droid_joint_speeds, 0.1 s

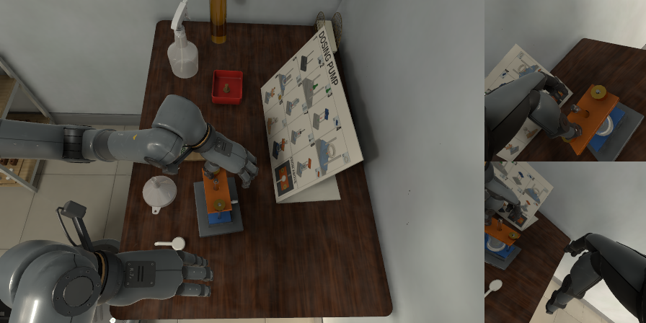R joints 86 77 -55 122 -107 92 -106, 483 -128 284, 5 -2 -100, 98 -18 6, 96, tips 17 -13 122, 29 103 124, 6 107 125, -18 107 121. L joints 42 15 -19 100 26 -95 13, 637 74 163, -1 2 -100, -90 43 2, 69, tips 21 -6 124, 28 -92 124, 6 -92 124, -17 -92 121. Torso joints 546. Camera 555 -216 844, 17 42 -89, 96 -27 5

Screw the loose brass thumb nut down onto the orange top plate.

[-0.02, 0.03, 0.00, 0.00, 0.01, -0.03, -0.02, 0.00, 0.000, 0.000, 0.000, 0.000, 0.000, 0.000, 0.000, 0.000, 0.000, 0.000, 0.000, 0.000, -0.06, 0.09, 0.10, 0.05, 0.07, -0.02, -0.10, 0.21, -0.005, -0.051, 0.001, -0.002, 0.040, 0.002, 0.000, 0.023, -0.002, 0.002, 0.026, 0.000, -0.001]
